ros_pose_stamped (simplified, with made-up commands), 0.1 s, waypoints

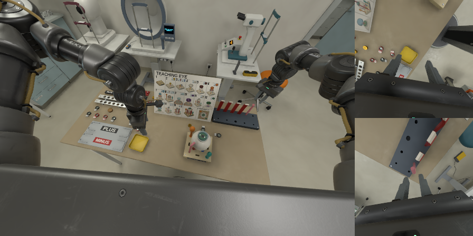R 643 -456 1037, 0 0 -100, 80 60 0, 26. L 378 175 1098, -1 0 -100, -99 -15 1, 63. Base. Camera 120 5 1581, 54 4 -84, 7 -100 0
right_pose: {position: {x: 0.6431, y: -0.4555, z: 1.0369}, orientation: {x: 0.445, y: 0.895, z: -0.001, w: 0.000}}
right_gripper: {position: 0.0259}
left_pose: {position: {x: 0.3777, y: 0.1752, z: 1.0980}, orientation: {x: 0.757, y: -0.653, z: -0.003, w: 0.001}}
left_gripper: {position: 0.0635}
base: {forward: 0.0000, left: 0.0000, turn_left: 0.000}

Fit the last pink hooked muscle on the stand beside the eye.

right_pose: {position: {x: 0.6433, y: -0.4556, z: 1.0277}, orientation: {x: 0.444, y: 0.896, z: -0.003, w: -0.002}}
left_pose: {position: {x: 0.3776, y: 0.1752, z: 1.0974}, orientation: {x: 0.756, y: -0.654, z: -0.008, w: 0.008}}
left_gripper: {position: 0.0641}
base: {forward: 0.0001, left: 0.0000, turn_left: -0.001}
